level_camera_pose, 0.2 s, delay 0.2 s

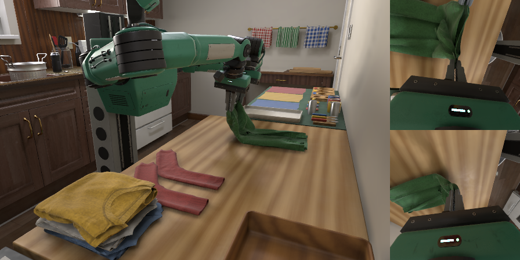R 122 225 930, -3 97 25, -89 -13 43, 3. L 175 227 1050, -21 97 -13, -90 -14 42, 4. Base. Camera 352, 0 32 95, 100 1 0
R530556482497597525411487543003 L544557512479597487410486542004 B500500500

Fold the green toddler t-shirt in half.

R540553478492596526412481543002 L554553508475596489411482542002
